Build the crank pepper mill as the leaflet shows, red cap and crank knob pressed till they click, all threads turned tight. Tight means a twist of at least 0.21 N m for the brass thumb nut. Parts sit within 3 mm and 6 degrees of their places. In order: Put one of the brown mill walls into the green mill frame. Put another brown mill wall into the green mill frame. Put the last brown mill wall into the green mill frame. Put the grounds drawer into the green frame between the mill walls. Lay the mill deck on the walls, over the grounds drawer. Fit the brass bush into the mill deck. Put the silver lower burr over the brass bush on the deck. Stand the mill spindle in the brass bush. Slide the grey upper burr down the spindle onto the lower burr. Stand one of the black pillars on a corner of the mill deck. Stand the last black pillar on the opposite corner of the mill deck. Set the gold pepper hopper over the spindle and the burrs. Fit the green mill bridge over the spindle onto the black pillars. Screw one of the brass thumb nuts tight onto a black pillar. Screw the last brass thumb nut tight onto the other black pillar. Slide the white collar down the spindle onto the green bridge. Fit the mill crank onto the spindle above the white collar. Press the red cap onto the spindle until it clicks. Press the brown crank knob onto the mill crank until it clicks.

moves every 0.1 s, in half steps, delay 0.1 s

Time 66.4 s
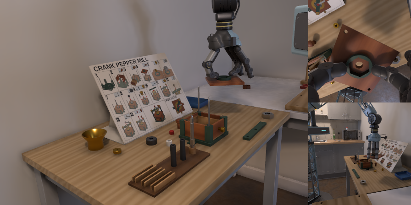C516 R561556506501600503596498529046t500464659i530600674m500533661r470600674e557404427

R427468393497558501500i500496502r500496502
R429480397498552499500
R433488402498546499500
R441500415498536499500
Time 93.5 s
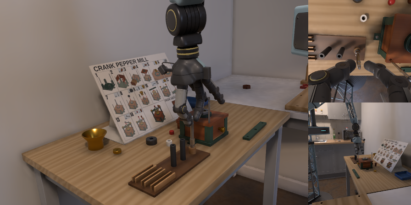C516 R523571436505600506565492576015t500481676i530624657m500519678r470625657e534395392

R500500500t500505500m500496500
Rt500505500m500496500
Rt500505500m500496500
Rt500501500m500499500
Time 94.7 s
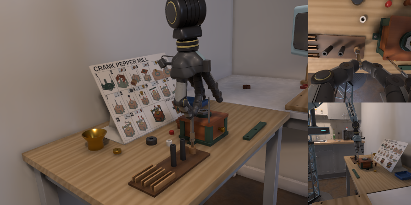C516 R523563437504600507565492576001t500488675i530610668m500512677r470612668e538389387

R524426557i500492505r500493504
R533442580i500492505r500497502
R539462593i500492504r500496502
R539476596498502499500i500495503r500495503
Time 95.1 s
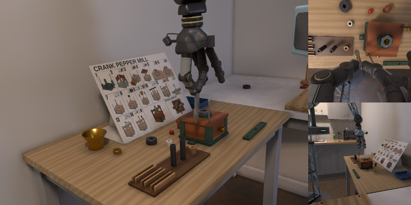C516 R529550452504600506565492575001t500488675i530601674m500512677r470606671e546383390

R536488587i500497501r500497502
R529494575i500497501r500497501
R523500556
R515504539i500497501r500499500
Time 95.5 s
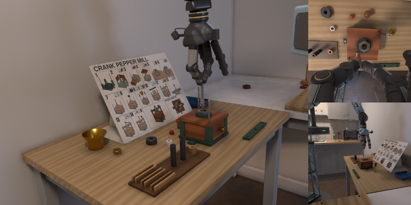C516 R535548467505600505566493575001t500488675i530597675m500512677r470601674e549385397

R508504520502500501500r500497501
Rr500496502
hold
Rr500496502
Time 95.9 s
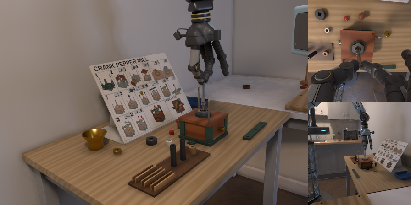C516 R537549471504600506566493575001t500488675i530595676m500512677r470597675e551386401

hold
R500504500503498499500
R500508500506498499500
R500510500504498498500
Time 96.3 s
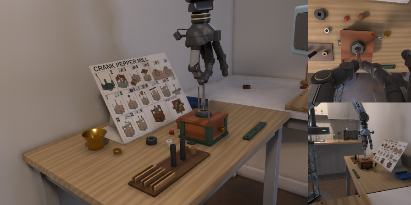C516 R537550471504600507565492575001t500488675i530595676m500512677r470595676e550386401

R500510500
R500510500
R500510500
R500508500
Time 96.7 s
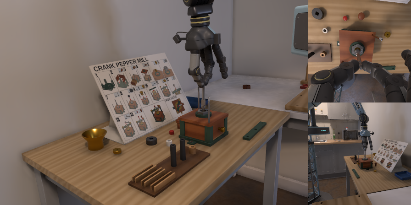C516 R537552471505600508565490576001t500488675i530595676m500512677r470595677e549388401

R502508501
R502510501
R500510500
R500510500
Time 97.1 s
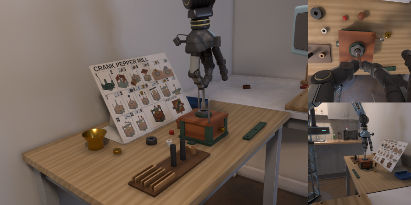C516 R537554471505600508565490576001t500488675i530595676m500512677r470595677e548389402

R500510500
R501510498
R501508498
R500504500
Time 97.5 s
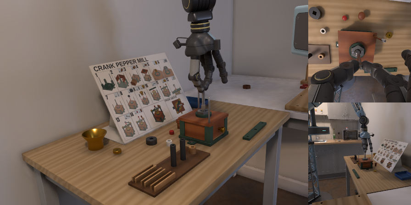C516 R537556471505600508565490576001t500488675i530595676m500512677r470595677e547390403

R500502500
hold
hold
R500500500
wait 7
Rt500511495m500482492
R500500500500502500500t500503499m500495498
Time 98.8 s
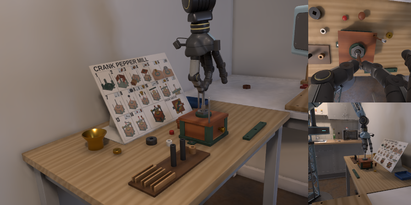C516 R536557471505600508565490576001t500488675i530595676m500512677r470595677e547391403

R501498498t500499500m500501500
R501494498500500500500
R500478500500498500500t500499500
R493464500t500499500m500500499
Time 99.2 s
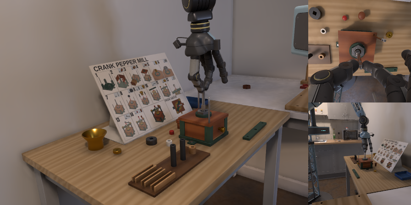C516 R537556471505600508565490575005t500487676i530595676m500515678r470595677e547390403

R468462493499498502500t500497499m500502499
R440472486t500491500i500511494m500507500r500511494
R410492480497496501500t500487500i500517491m500511501r500517491
R392510478t500486501i500517491m500513501r500519489
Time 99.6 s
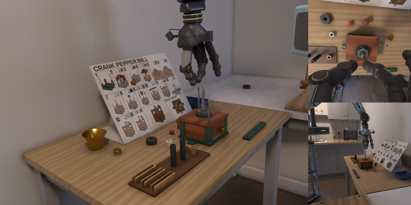C516 R525549469504600507564492577017t500480675i530603672m500520678r470603672e545388397

R387530478497494501500t500486500i500516490m500513500r500516489
R390546477497494501500t500487500i500514489m500512500r500512491
R402566480498494503500t500487500i500511491m500512500r500510491
R416582482498494503500r500507494
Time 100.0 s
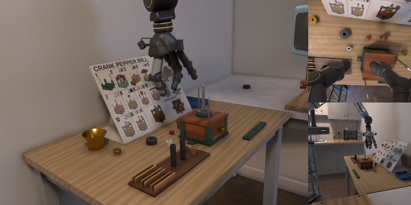C516 R502558464504600506561493579047t500465676i530621660m500535678r470620661e532399395

R437594487498494503500t500494500m500504500
R455598492498496503500
R474594495498496503500i500501499r500501499
R487582498
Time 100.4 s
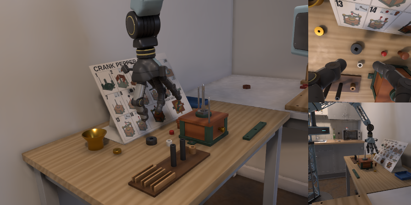C516 R492576462503600504558495581056t500460676i530624658m500539678r470624657e525411399

R496564499501498503500
R500548500
R502526501
R501510498
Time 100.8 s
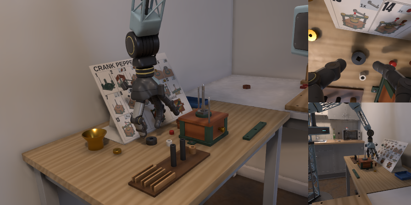C516 R490589462502600503557496582056t500459676i530624657m500539678r470624657e521422403

R500500500
hold
hold
hold
R501510498499498502500t500503500m500497500
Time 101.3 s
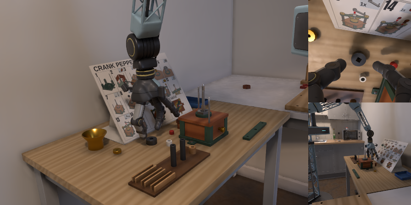C516 R490589462502600504557496582056t500459676i530625657m500539678r470624657e521423404

R501524498499496502500t500507500m500493500
R502532501t500510500m500490500
R502530501t500512500m500488500
R503522499t500512500m500488500
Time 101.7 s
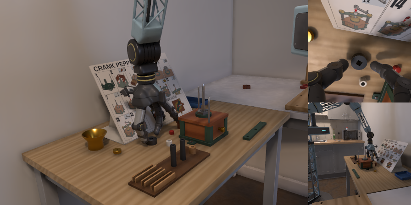C516 R490594462501600503556497583043t500466676i530625657m500531678r470624657e521426406

R502514501t500511500m500489500
Rt500502499i500499501m500496498r500499501
Rt500506497i500493506m500487495r500495504
Rt500511495m500479491r500493506
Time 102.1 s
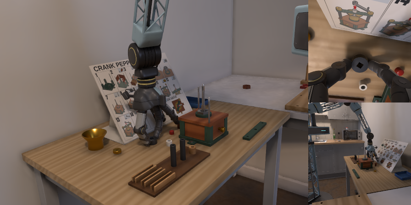C516 R491596462501600503556497583034t500471676i530624657m500528679r470624657e521428407

Ri500492506r500492506
Rt500513496i500492506m500479493r500492506
Ri500492506r500492506
Ri500492505r500492505
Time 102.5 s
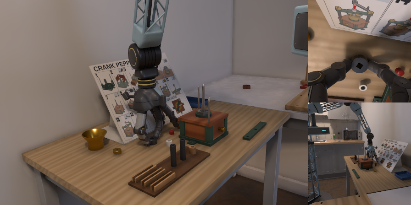C516 R491597462501600503556497583032t500472675i530615665m500526677r470615664e521428408

Ri500492505r500492505
R500496500i500492505r500492505
R500476500i500492505r500492505
R500450500i500492505r500492504
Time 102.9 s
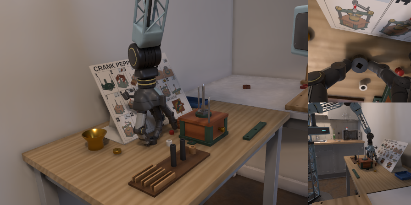C516 R491595462501600503556497583032t500471675i530604672m500526678r470605671e521427407

R500418500i500493504r500492504
R501398498r500493504
R504380501500510500500
R513372502498524499500
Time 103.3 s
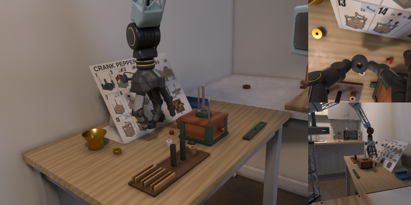C516 R491579462501600504556497583032t500471675i530598675m500526678r470597675e524417403

R536376507498546499500
R565388514498566499500
R594414522498580499500
R615436526498586499500e527458477
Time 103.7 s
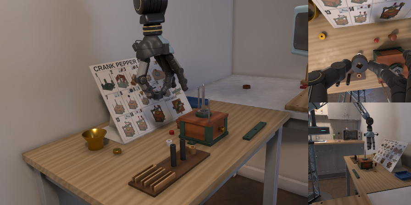C516 R500554464502600503583497556032t500471675i530597676m500526678r470595676e531400393

R621462528498582499500e521472490
R615476526499574497500e521480502
R603486523499560497500e519486511
R584494518501546498500e516492513
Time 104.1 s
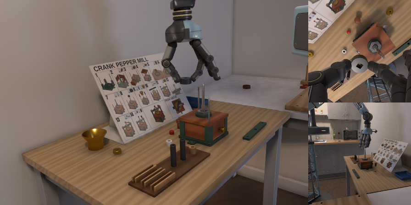C516 R524546469503600500600497503032t500471675i530597676m500526678r470595676e537392391

R563500513501530498500e508498513
R545504508498520499500e505502511
R523502506
hold
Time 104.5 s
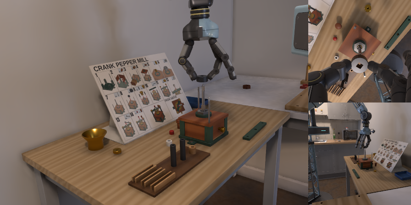C516 R537547471503600499598497481032t500471675i530597676m500526678r470595676e540391395

R500498500501500498500
hold
hold
R501516503498500503500
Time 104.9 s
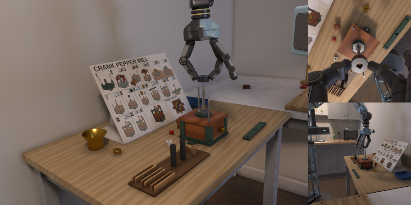C516 R537547471503600500598497481032t500471675i530597676m500526678r470595676e540391394

R501532506497500505500
R501546506
R499550502499500502500
R499554497
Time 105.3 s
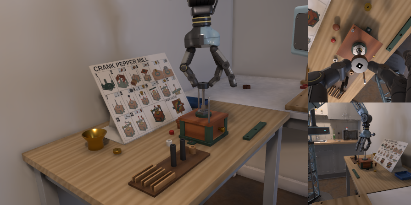C516 R537554472501600498598498481032t500471675i530597676m500526678r470595676e540394399

R502552501
R503546499
R501534498
R499520497
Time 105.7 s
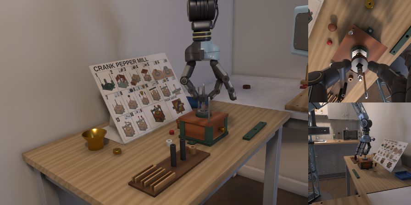C516 R537565472501600498598498481032t500471675i530597676m500526678r470595676e538401405

hold
R502498501
hold
hold
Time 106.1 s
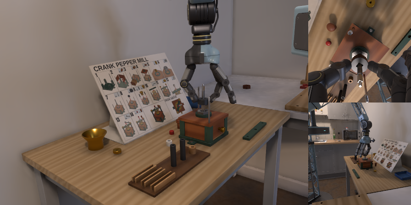C516 R537566472501600498598499481032t500471675i530597676m500526678r470595676e537402406

hold
R500500500
R500504500
R500508500
R500510500
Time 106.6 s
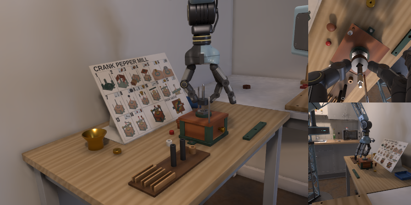C516 R537567472501600498598499481032t500471675i530597676m500526678r470595676e537403407

R501510498
R501508498499500502500
R500508500
R502508501
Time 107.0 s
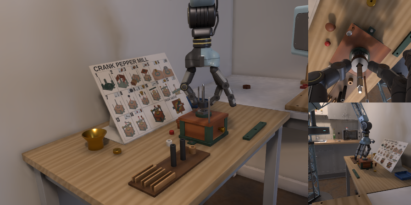C516 R537569472500600497598499481032t500471675i530597676m500526678r470595676e538404408

R500510500
R500508500500502500500
R500508500
R500508500
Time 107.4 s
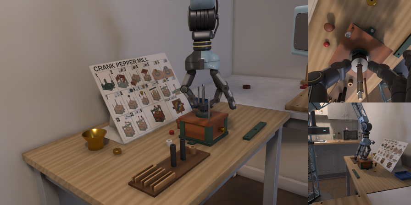C516 R537571472500600497598499480032t500471675i530597676m500526678r470595676e537406409

R500506500
hold
hold
hold
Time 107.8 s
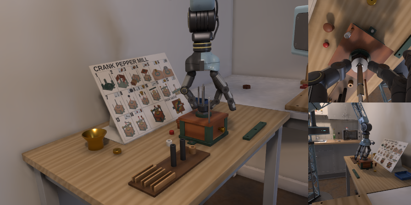C516 R537572472500600497598499480032t500471675i530597676m500526678r470595676e537406410

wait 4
Rt500510497m500483494
Rt500504499m500493498
R500498500t500499500m500500501
R500492500m500501500
R501478498t500499500
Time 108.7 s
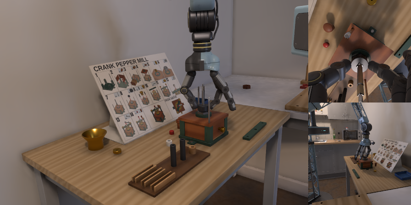C516 R537572472500600497598499480034t500470675i530597676m500528678r470595676e537406410

R501460498t500499500m500500499
R497438491500498500500t500497500i500502499m500503500r500502499
R490428479t500495500i500514492m500506500r500515492
R476432450499496497500t500495500i500520487r500520488
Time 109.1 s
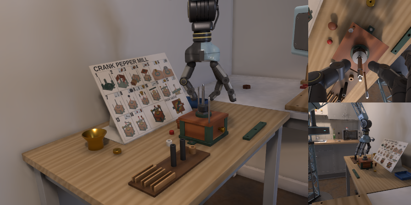C516 R536562471500600498598499481037t500469675i530598675m500529678r470596676e538401406

R461444421501494496500i500520487r500520487
R451468400501494496500i500513490r500515489
R450492392501494496500i500509493r500511491
R450514392501492496500t500499500i500506495r500508494
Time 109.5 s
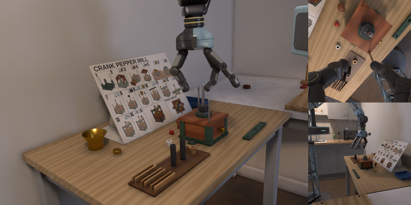C516 R528553454502600498599497485046t500465676i530619662m500533678r470618662e537391389

R447526395502492497500
R452544406499494497500
R463562422499494497500
R475570447
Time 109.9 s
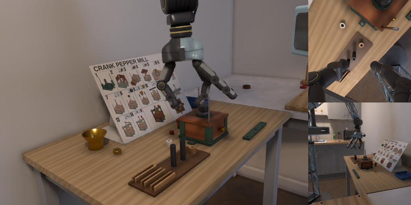C516 R517562432505600499599495490046t500464676i530625657m500533678r470625657e528393375

R486570467500496500500
R494560484500498500500
R497548493500498500500
R498526499
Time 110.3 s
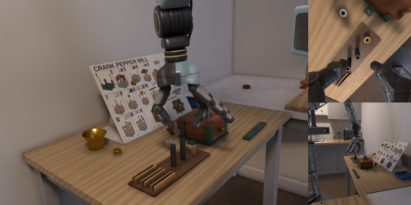C516 R515574427506600500599494492046t500464676i530625657m500533678r470624657e523399377

R501508498
hold
hold
R500508500t500501500m500499500
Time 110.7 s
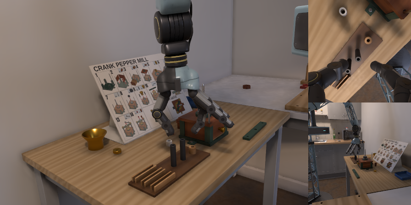C516 R515576427506600500600494492046t500464676i530624657m500533678r470624657e522402379

R500516500t500504500m500496500
R500524500
R500524500t500504500m500496500
R502526501t500504500m500496500
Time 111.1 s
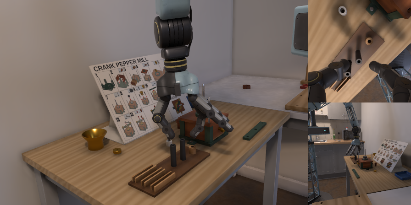C516 R514579427506600500600494492040t500467676i530624657m500530678r470624657e521404380

R502524501t500504500m500496500
R500520500t500504500m500496500
R498512499t500504500m500496500
Rt500504500m500496500
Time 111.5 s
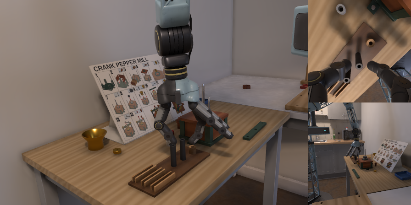C516 R514584427506600500600494492032t500471675i530624657m500526678r470624657e520408383

Rt500504500m500496500
R502500501t500504500m500496500
Rt500504500m500496500
Rt500504500m500496500
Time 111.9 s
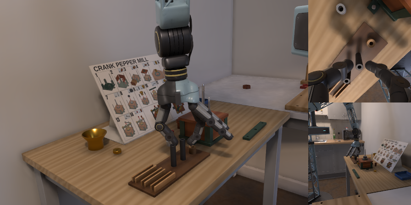C516 R514584427506600500600494492023t500475675i530624657m500522678r470624657e520408384

Rt500504500m500496500
Rt500504500m500496500
Rt500504500m500496500
Rt500504500m500496500
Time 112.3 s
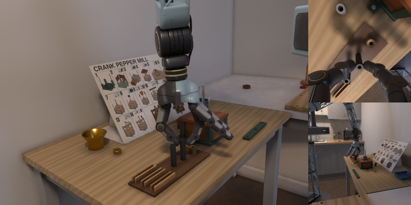C516 R514585427506600500600494492015t500479675i530625657m500517678r470624657e520408384

Rt500499500m500499500
Rt500504498i500498501m500492496r500498501
Rt500509496i500495505m500484493r500495505
Rt500514495i500492507m500480491r500491507
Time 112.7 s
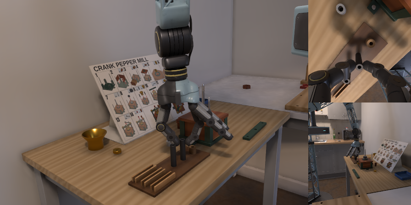C516 R514584427506600500600494492012t500480675i530623659m500515677r470622659e520408384

Rt500513495i500492506r500491507
Rt500513495i500492506r500492506
Ri500492506r500492505
Ri500492505r500492505
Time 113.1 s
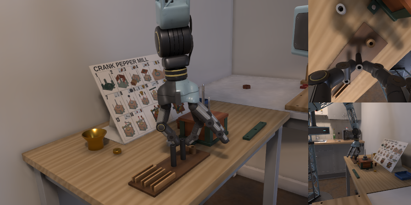C516 R514585427506600500600494492010t500482675i530614666m500514677r470612667e520408384

R500496500i500492505r500493505
R500476500i500493504r500492505
R500450500i500492504r500494503
R503424502i500493504r500500499
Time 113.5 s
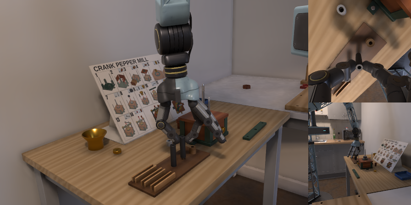C516 R514580427506600500600494492009t500482675i530604672m500514677r470602674e521404381

R507406504i500493503r500499500
R514396514500498500500i500494503r500496502e537434448
R523396523
R538404537500496500500
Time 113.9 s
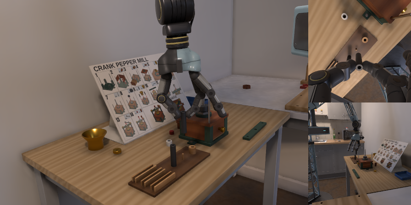C516 R516561429505600500600495493009t500482675i530597675m500514677r470600674e527394374

R549416552
R559434566499496497500
R564452569
R561472567498498499500
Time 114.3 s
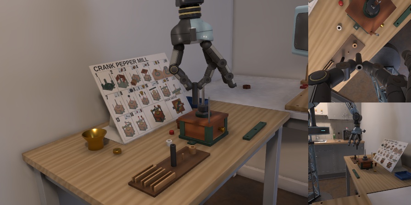C516 R529544442506600500600494496009t500482675i530595676m500514677r470597676e539382374

R555486558500498500500
R542496545
R526502529
R513504513
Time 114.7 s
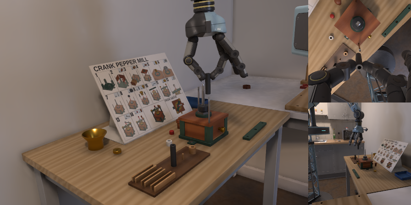C516 R537542451505600500600495497009t500482675i530595676m500514677r470597676e543381381

hold
hold
R500500500
hold
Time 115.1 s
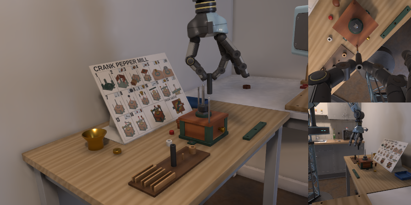C516 R538543452506600500600494497009t500482675i530595676m500514677r470597676e543382382

R502504501502500501500
R501508498502498504500
R500510500
R502510501
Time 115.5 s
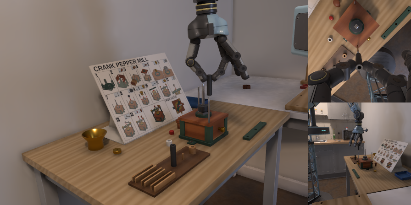C516 R538544452504600501600496498009t500482675i530595676m500514677r470597676e544382383

R500510500
R500510500
R500510500
R500508500
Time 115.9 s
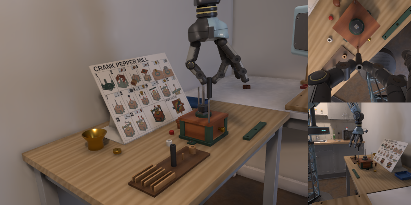C516 R538547452504600501600496497009t500482675i530595676m500514677r470597676e543383385

R500506500
hold
hold
hold
R500518500
